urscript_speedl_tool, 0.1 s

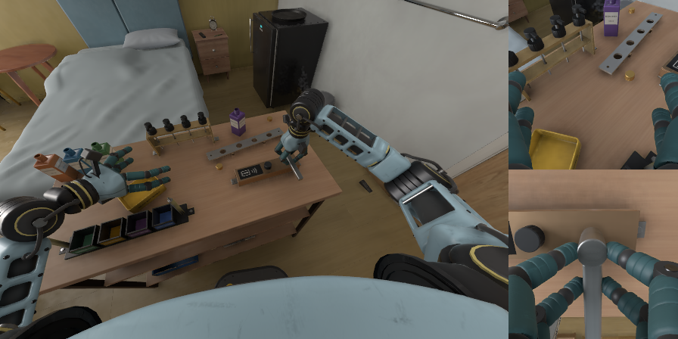R 126 476 386, -2 100 9, 95 -1 32, 19, tips 19 -18 130, 19 17 131, -19 13 130, -19 -14 131. L -298 376 277, 36 44 82, 89 9 -44, 112, tips 19 66 131, 19 -66 131, -19 -66 131, -19 66 131. Base. Camera 568, 0 82 57, 100 0 0

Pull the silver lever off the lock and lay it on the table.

speedl(in_tool([0.003, -0.002, -0.047, 0.00, 0.00, 0.00]), a=5) # right
rq_move(246) # right
set_thumb([0.000, 0.000, 0.000]) # right
set_index([0.000, 0.000, 0.000]) # right
set_middle([0.000, 0.000, 0.000]) # right
set_ring([0.000, 0.000, 0.000]) # right
speedl(in_tool([0.000, 0.000, 0.000, 0.00, 0.00, 0.00]), a=5) # left
rq_move(0) # left
set_thumb([0.000, 0.000, 0.000]) # left
set_index([0.000, 0.000, 0.000]) # left
set_middle([0.000, 0.000, 0.000]) # left
set_ring([0.000, 0.000, 0.000]) # left
set_base([0.000, 0.000, 0.00])
